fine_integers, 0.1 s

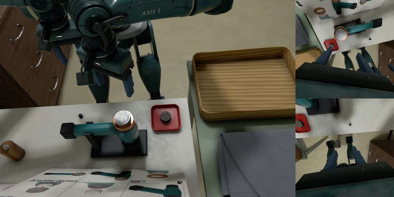R 296 -106 228, 0 -1 -100, 0 -100 1, 46. L 454 13 263, 0 0 -100, -59 -80 0, 76. Base. Camera 812 80 710, -56 1 -83, 16 98 -9
29578,-10645,22759,31300,-12,-66,4609,45396,1344,26278,-29838,9814,66,7615,0,0,0

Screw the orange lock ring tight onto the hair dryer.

done
